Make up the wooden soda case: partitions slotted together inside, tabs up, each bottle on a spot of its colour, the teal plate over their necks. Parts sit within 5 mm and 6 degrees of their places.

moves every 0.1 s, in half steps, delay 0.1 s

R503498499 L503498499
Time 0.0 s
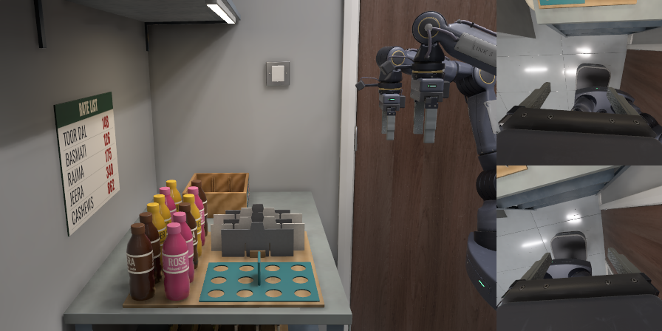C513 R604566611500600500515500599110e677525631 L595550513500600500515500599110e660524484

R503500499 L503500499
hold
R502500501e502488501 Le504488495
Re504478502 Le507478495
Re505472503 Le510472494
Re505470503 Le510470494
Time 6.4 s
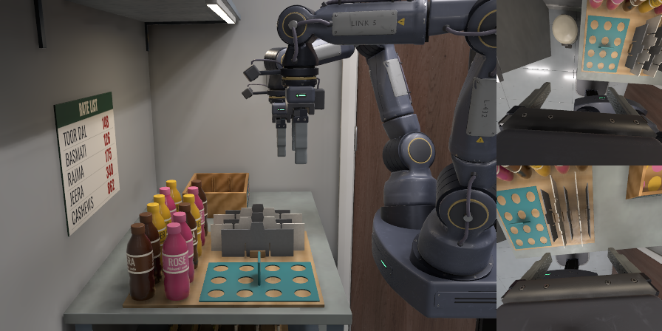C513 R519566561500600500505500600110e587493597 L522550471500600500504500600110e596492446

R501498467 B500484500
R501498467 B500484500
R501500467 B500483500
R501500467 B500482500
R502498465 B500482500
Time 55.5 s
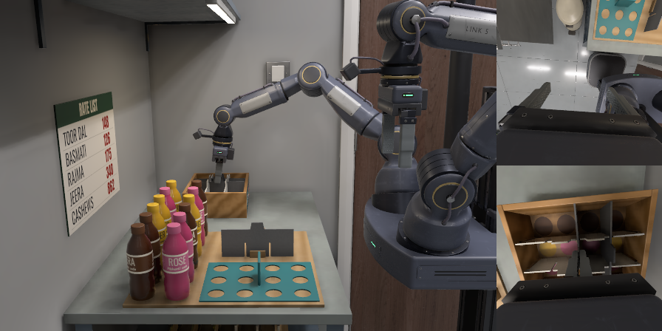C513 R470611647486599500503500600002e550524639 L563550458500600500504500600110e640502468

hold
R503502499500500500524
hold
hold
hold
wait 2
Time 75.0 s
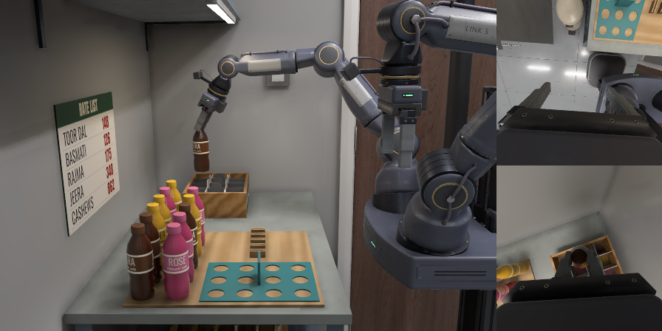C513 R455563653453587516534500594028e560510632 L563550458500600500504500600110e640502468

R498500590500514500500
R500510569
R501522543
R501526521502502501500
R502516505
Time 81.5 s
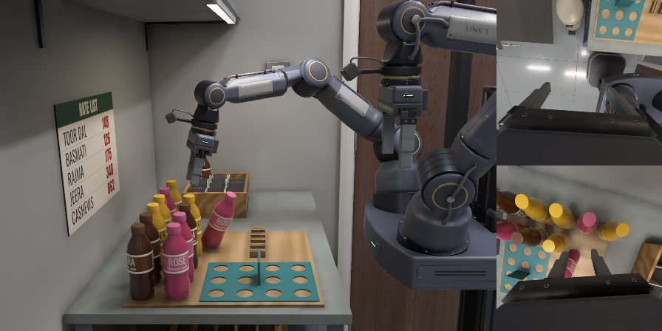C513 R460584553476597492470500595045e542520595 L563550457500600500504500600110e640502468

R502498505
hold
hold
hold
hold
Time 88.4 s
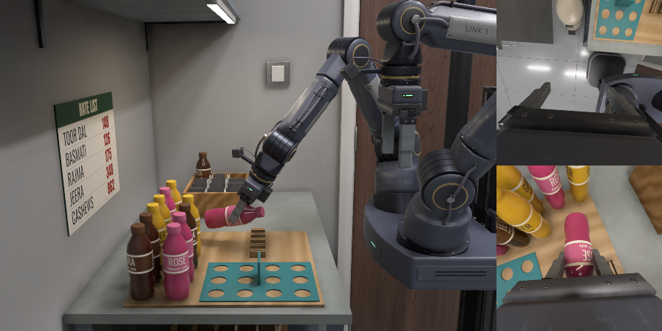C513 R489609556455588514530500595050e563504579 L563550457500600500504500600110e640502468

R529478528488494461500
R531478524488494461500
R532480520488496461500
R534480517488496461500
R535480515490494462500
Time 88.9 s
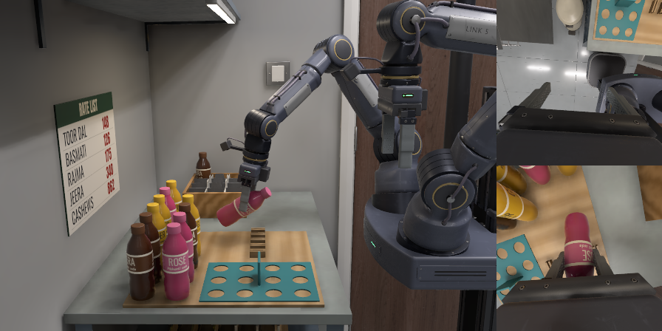C513 R496604562488599503526500597050e558504599 L563550457500600500504500600110e640502468

R535480511490494462500
R535482506491496460500
R537484502491496460500
R538486501491496460500
R539486497493496461500
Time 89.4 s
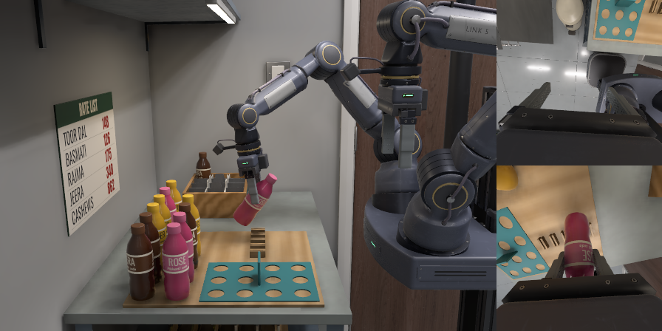C513 R505600563522597495522500598050e552509604 L563550457500600500504500600110e640502468

R538488494493494461500
R539490488493494461500
R540490486493496461500
R543490481493496459500
R544492479494496462500
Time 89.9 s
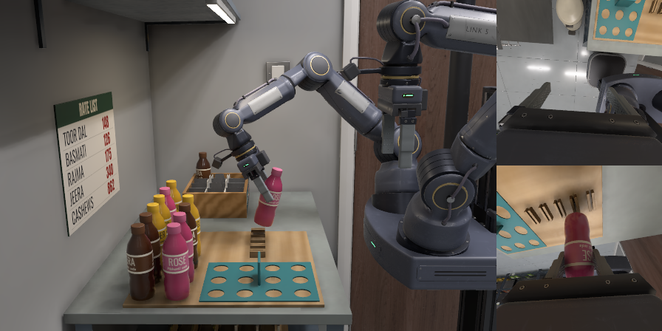C513 R515598560555583490517500598050e544518603 L563550457500600500504500600110e640502468

R547500472494496468500
R546508469496496476500
R537520476498498486500
R522528486
R510520494e492512503
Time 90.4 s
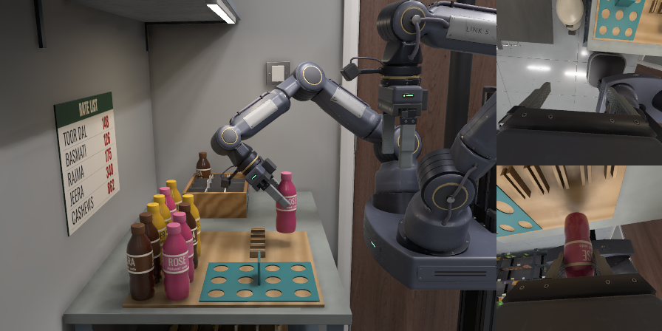C513 R524601553570571490515500599050e540523600 L563550457500600500504500600110e640502468

R504506500
hold
hold
R501510503
R501522503
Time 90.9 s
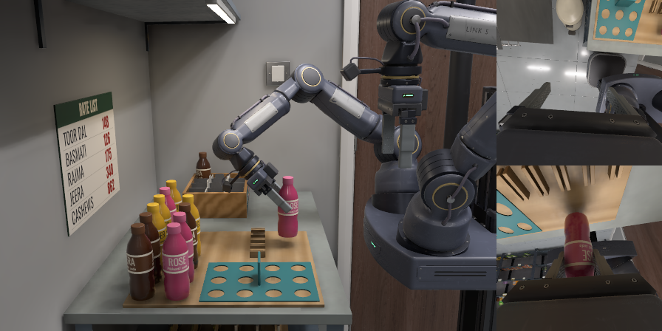C513 R524603553570571489515500599050e539525601 L563550457500600500504500600110e640502468

R501528503
R502524501498500499524
R502516501
hold
hold
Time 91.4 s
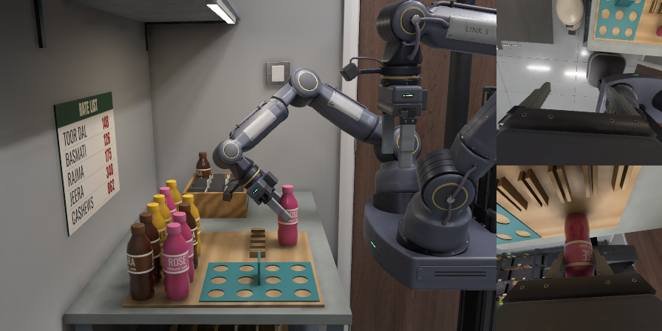C513 R524609553570570489515500599052e537527600 L563550457500600500504500600110e640502468

hold
hold
R501496503
R501478503
R502460501
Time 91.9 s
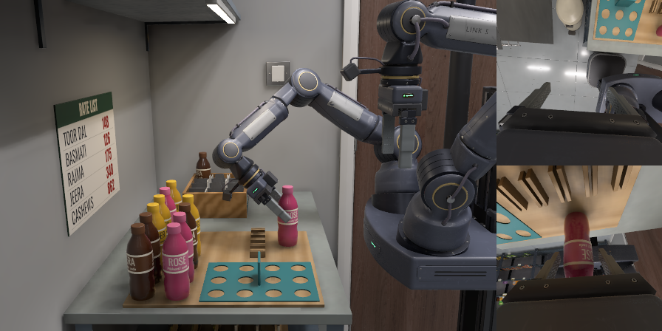C513 R524607553570570489515500599074e538527601 L563550457500600500504500600110e640502468

R504444502
R504436502
R502432501
R502432501
R502434501
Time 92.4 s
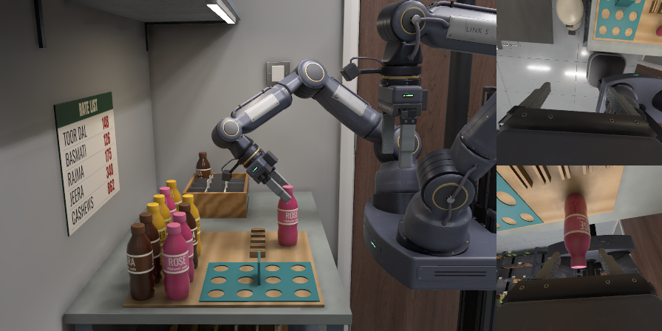C513 R524591553570571489515501599074e542520602 L563550457500600500504500600110e640502468

R501436503
R504448502
R504462502
R504478502
hold
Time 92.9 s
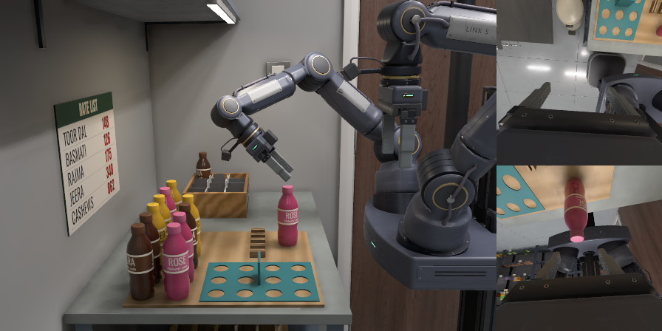C513 R524580553570571489515501599074e545516602 L563550457500600500504500600110e640502468

hold
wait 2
R502504501502494510471
R502510501503488517500
R502508501501484525500
R501506503501482530500
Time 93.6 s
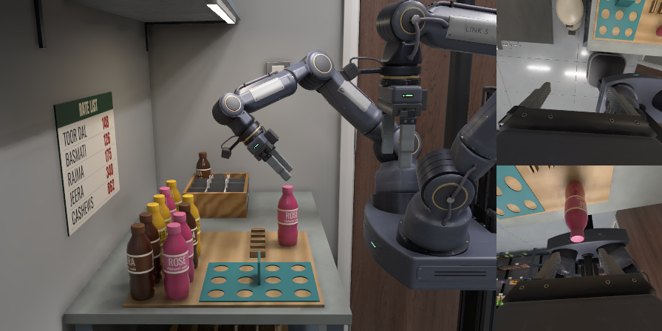C513 R524581553565576493510500600074e548514601 L563550457500600500504500600110e640502468

R501502503502482532500
R501502503499480533500
R499502502498478535500
R499502502497478534500
R499502502498480532500
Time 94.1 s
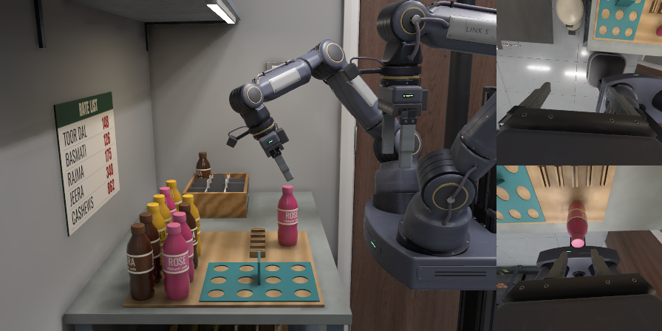C513 R524582553541591503492500600045e557505602 L563550457500600500504500600110e640502468

R499504502495480533500
R499502502493480532500
R499502502493480532500
R499502502492480534500
R500502500490480533500
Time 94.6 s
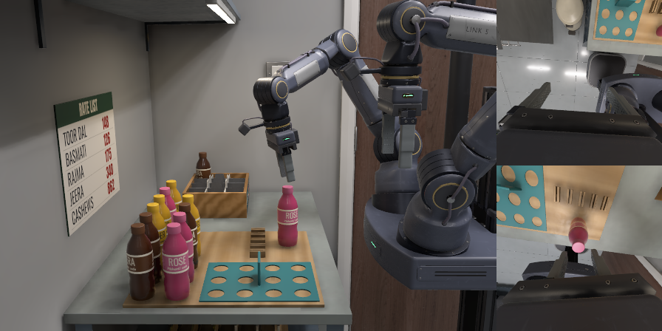C513 R523583553513599503474500597045e567499606 L563550457500600500504500600110e640502468

R499500502489478532500
R499500502488478530500
R501500503489482528500
R502502501488484525500
R500502500489486522500
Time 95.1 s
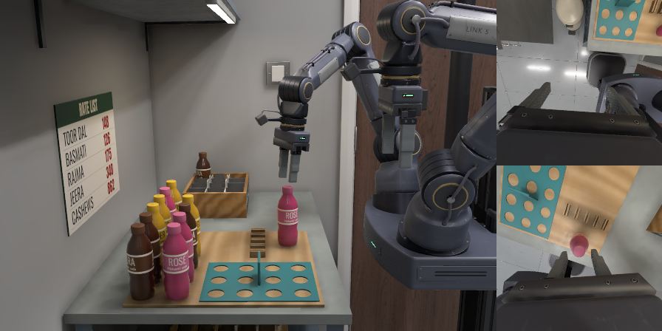C513 R523584553486599494457500590045e577494613 L563550457500600500504500600110e640502468

R500500500492488516500
hold
hold
hold
hold
hold
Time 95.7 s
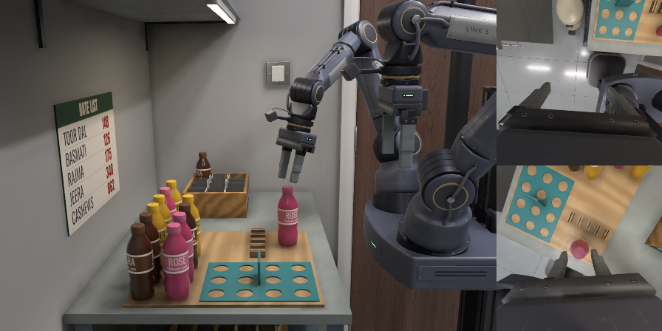C513 R522584553478597488451500587045e580494615 L563550457500600500504500600110e640502468

R501500503
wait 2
R501500503
hold
R502502501
R503518499497500501500
R501534498
R500540500
R501536503
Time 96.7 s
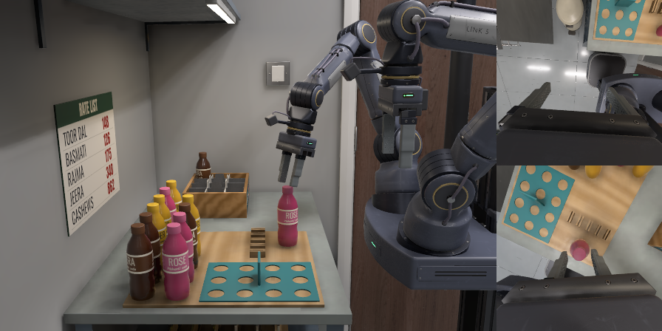C513 R522589553478597487452501587045e577494614 L563550457500600500504500600110e640502468

R501522503
hold
R502500501
R502498501500500500478
hold
hold
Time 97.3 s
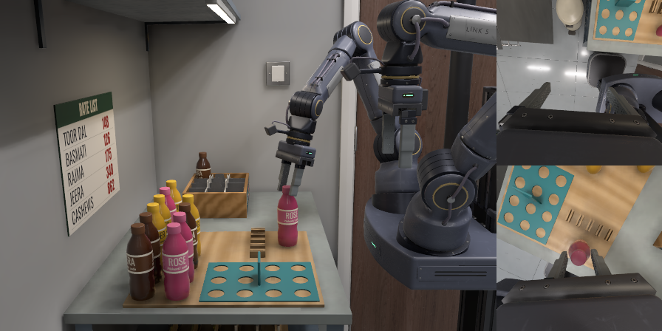C513 R522593553478597487452501587045e576495613 L563550457500600500504500600110e640502468

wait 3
R502500501500500500494
hold
hold
R503480504500500500490
R499460506
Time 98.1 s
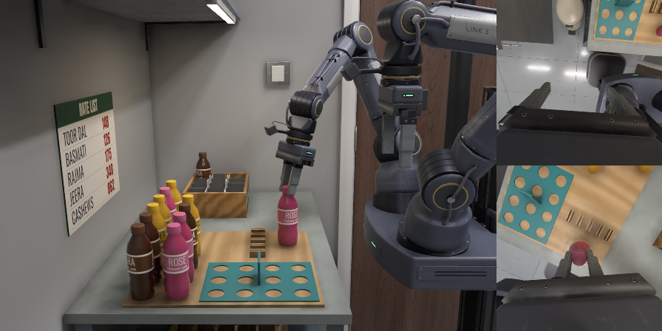C513 R522593553478597487452500587028e576495613 L563550457500600500504500600110e640502468

R492448516
R485448531499502502500
R472454557499510502500
R460462581500518500500
R452470597500526500500
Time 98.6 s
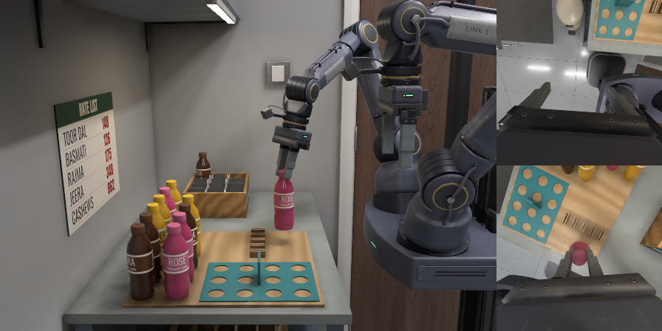C513 R518581561477597488455500589028e583494620 L563550457500600500504500600110e640502468

R451470599500530500500
R451470601501532503500
R451470601500534500500
R450472602500536500500
R449472600500534500500
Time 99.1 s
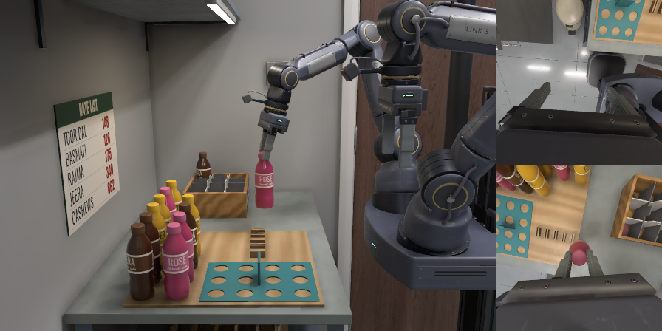C513 R505574587475597495482501598028e586494625 L563550457500600500504500600110e640502468

R449472600502534501500
R451474601502534501500
R450476602501536503500
R451480599499534502500
R448480601500534500500
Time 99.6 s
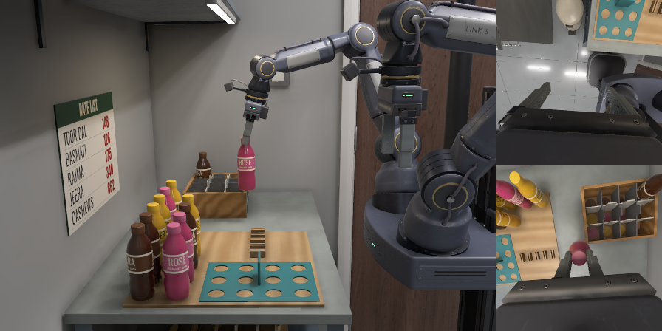C513 R492568612474597503512500599028e581496626 L563550458500600500504500600110e640502468

R450482602500532500500
R451482601502528501500
R451482599501520503500
R451484601501512503500
R452486597
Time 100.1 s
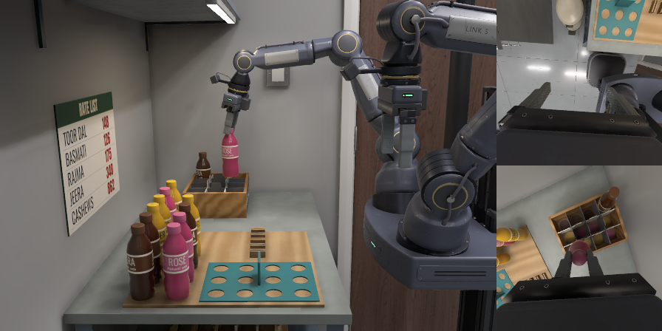C513 R478564638476597509535500594028e569502629 L563550458500600500504500600110e640502468

R459496583
R470506561
R481518538
R490524520
R498518508500500500500
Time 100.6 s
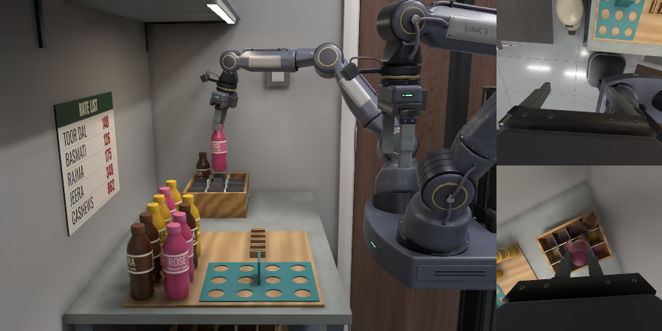C513 R470566655476597509536500593028e561510633 L563550458500600500504500600110e640502468

hold
hold
hold
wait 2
R502496496
Re502500505
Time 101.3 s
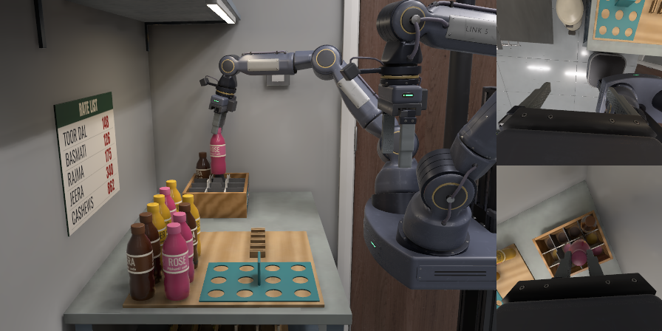C513 R470568656476597509536500593028e560510633 L563550458500600500504500600110e640502468

hold
hold
hold
R504512500
R504528500
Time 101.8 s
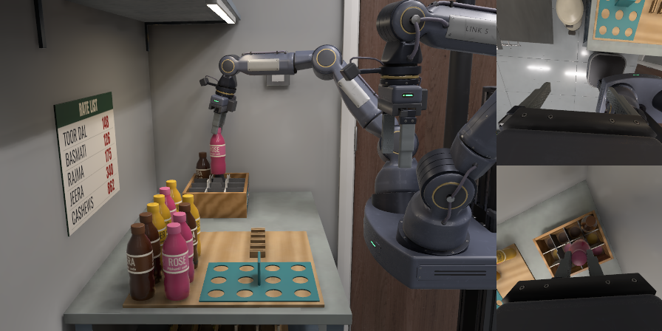C513 R470569655476597509536500593028e561510634 L563550458500600500504500600110e640502468

R504540500
R503544499
R503556499
R503564499
R503562499
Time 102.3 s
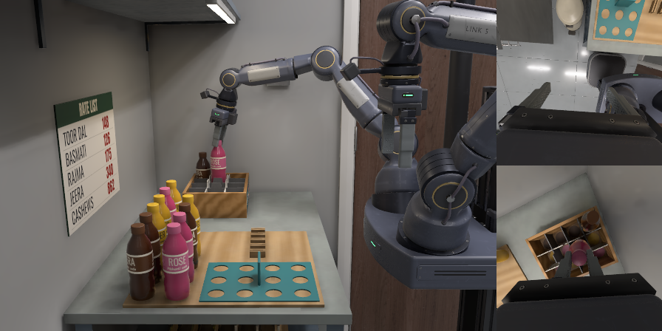C513 R470583655476597509536500593028e560512635 L563550458500600500504500600110e640502468

R504552500
R504538502
R503528499500500500517
R501512498
R503502499
